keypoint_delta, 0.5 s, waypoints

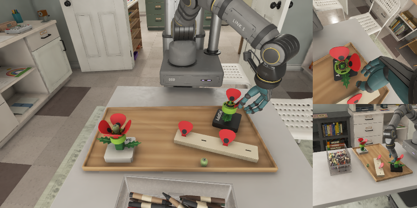R 271 389 491, -55 83 9, 83 53 18, 22, tips 13 22 104, 17 57 105, 3 57 105. Base. Camera 518, -3 59 81, 100 5 0

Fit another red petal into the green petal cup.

R478556498496483413473489462t500500500i500499500m500500500 B500500500
